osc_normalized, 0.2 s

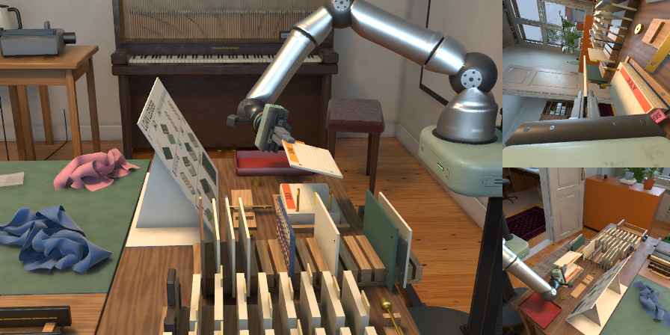R 529 155 151, -33 94 -8, 25 0 -97, 4. Base. Camera 689 1434 575, -5 -93 -35, -100 6 1

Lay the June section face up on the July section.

[-0.002, -0.038, -0.110, -0.005, 0.213, -0.007, 1.00, 0.000, 0.000, 0.000]
